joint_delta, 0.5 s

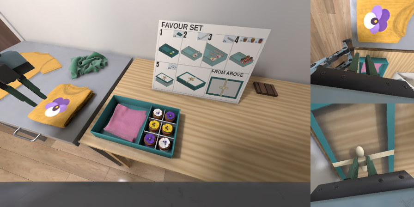R joints 105 97 -82 61 98 -82 -20, 302 -788 38, 2 1 -100, 28 96 1, 23. L joints 121 73 -70 113 107 -104 -71, 428 357 171, -7 -15 -99, 90 -43 0, 20. Torso joints 322. Base. Head 0 53. Camera 215 0 434, 60 0 -80, 0 -100 0

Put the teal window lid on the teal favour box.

R550517608543427362474477 B500500500
